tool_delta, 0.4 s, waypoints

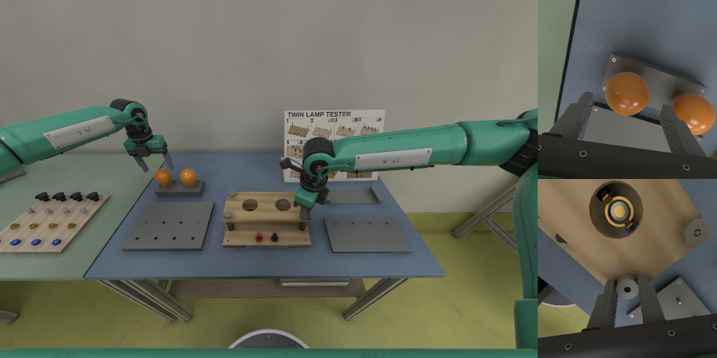R 113 447 338, 0 100 1, 53 -1 85, 24. L -417 423 530, 0 100 0, 99 0 17, 79. Base. Head 0 42. Camera 552, 0 67 74, 100 0 0

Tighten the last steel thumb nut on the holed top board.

R499499502500500558483 L500500500 B500500500 E499500
